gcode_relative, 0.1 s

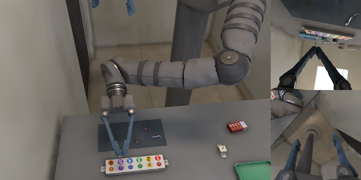R 416 0 313, 0 0 -100, 45 -89 0, 124. L 631 343 80, 47 79 -40, -86 51 0, 0. Camera 806 644 639, -44 -58 -69, -80 60 0

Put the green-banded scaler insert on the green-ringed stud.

T2 G91 G1 X-6.0 Y10.1 Z-2.3 A3.0 B-1.7 C0.0 S0.0
